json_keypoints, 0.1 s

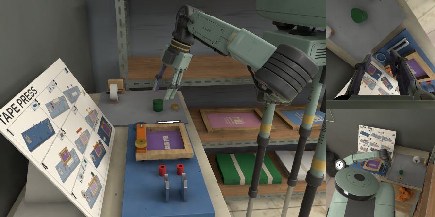R 582 -125 995, 33 -10 -94, -46 85 -25, 48. Base. Camera 864 661 1311, -31 -86 -42, -94 34 0
{"arm": {"points": [543.0, -113.2, 1108.1, 597.8, -154.5, 1003.9, 566.5, -96.0, 986.8]}, "base": [0.0, 0.0, 0.000]}

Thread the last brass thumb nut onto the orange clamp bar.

{"arm": {"points": [521.9, -154.5, 1108.9, 571.6, -193.4, 1001.2, 532.4, -139.5, 985.4]}, "base": [-0.1, 0.1, 0.000]}
